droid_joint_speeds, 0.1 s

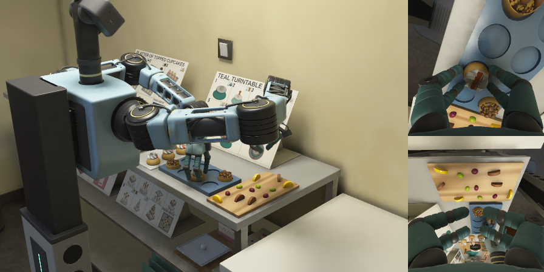R joints 107 61 -106 101 111 -78 -144, 480 -238 165, 0 28 -96, -100 -1 0, 18, tips 19 -17 109, 19 17 109, -19 17 109, -19 -17 109. L joints 94 9 -110 96 -88 70 113, 400 -31 37, 0 0 -100, 89 46 0, 43, tips 19 29 131, 19 -31 131, -19 -31 131, -19 28 131. Torso joints 709. Base. Camera -552 -1180 774, 60 70 -37, 76 -65 -1

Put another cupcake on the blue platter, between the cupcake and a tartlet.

[0.00, -0.01, 0.00, 0.00, 0.00, 0.00, 0.00, 0.83, 0.000, 0.000, 0.000, 0.000, 0.000, 0.000, 0.000, 0.000, 0.000, 0.000, 0.000, 0.000, 0.19, 0.39, 0.07, 0.30, 0.10, 0.11, 0.11, 0.61, 0.000, 0.000, 0.000, 0.000, 0.000, 0.000, 0.000, 0.000, 0.000, 0.000, 0.000, 0.000, 0.000, 0.000, 0.000, 0.00]
